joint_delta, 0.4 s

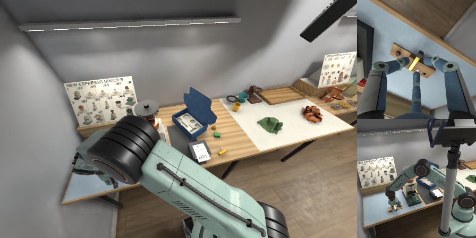R joints -53 49 86 -24 43 -15, 372 435 868, 17 -11 -98, 8 99 -9, 36, tips 0 -26 147, 23 13 147, -23 13 147. Torso joints 304. Base. Camera 47 187 1557, 66 -20 -72, -29 -96 0

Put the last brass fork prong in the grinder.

R500525495483482518486t500508500i494496500m507496500 B500500500
